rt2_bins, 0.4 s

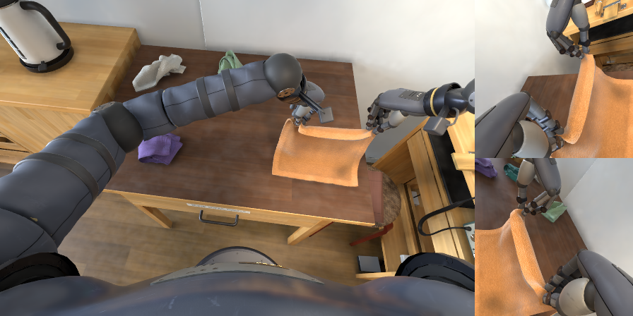R 465 -352 968, 0 0 -100, 79 61 0, 1, tips 16 37 126, 20 53 126, 2 52 126, -12 47 122, -27 49 109. L 488 -170 968, 0 0 -100, -61 79 0, 0, tips 13 -36 125, 21 -50 126, 5 -51 125, -12 -47 122, -27 -49 109. Base. Head 0 62. Camera 115 -1 1457, 47 0 -88, 0 -100 0

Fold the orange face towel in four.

0 149 125 112 128 128 128 255 128 128 128 128 128 128 128 128 128 128 128 128 128 128 128 149 125 113 128 128 128 255 128 128 128 128 128 128 128 128 128 128 128 128 128 128 128 128 128 128 128 128
